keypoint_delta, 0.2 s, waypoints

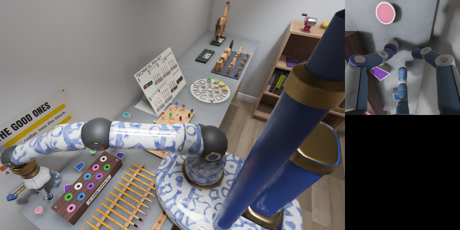R -511 787 334, 0 100 -1, -52 1 86, 38, tips 0 -27 147, 24 14 147, -23 13 146. Base. Camera 822, 1 70 71, 100 -2 0

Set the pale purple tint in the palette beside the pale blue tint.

R501496497501501497498500506t500498501i500500500m500500500 B500500500
